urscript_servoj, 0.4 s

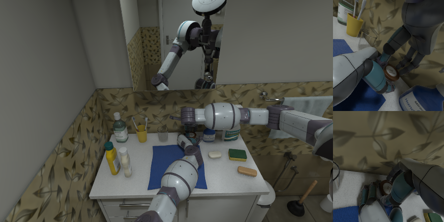R joints 60 50 -61 100 29 -105 110, 685 -395 68, 2 -3 -100, 30 -95 3, 62, tips 21 12 153, 30 92 154, 5 95 154. L joints 60 3 -86 76 -14 -38 147, 679 -394 29, 18 -87 -46, -98 -20 0, 56, tips 21 -19 153, 30 -95 155, 6 -97 155. Torso joints 552. Camera 170 313 831, 59 -58 -56, -71 -70 -3
servoj([1.0433, 0.8791, -1.0644, 1.7382, 0.4983, -1.8295, 1.9274]) # right
rq_move(123) # right
set_thumb([0.021, 0.012, 0.153]) # right
set_index([0.030, 0.092, 0.154]) # right
set_middle([0.005, 0.095, 0.154]) # right
servoj([1.0487, 0.0437, -1.4998, 1.3260, -0.2492, -0.6641, 2.5604]) # left
rq_move(135) # left
set_thumb([0.021, -0.019, 0.153]) # left
set_index([0.030, -0.095, 0.155]) # left
set_middle([0.006, -0.097, 0.155]) # left
set_torso([0.552])

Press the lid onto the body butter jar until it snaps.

servoj([1.0416, 0.8813, -1.0603, 1.7474, 0.5048, -1.8343, 1.9289]) # right
rq_move(114) # right
set_thumb([0.021, 0.009, 0.153]) # right
set_index([0.030, 0.095, 0.155]) # right
set_middle([0.005, 0.097, 0.154]) # right
rq_move(168) # left
set_thumb([0.021, -0.027, 0.152]) # left
set_index([0.030, -0.090, 0.154]) # left
set_middle([0.006, -0.093, 0.154]) # left
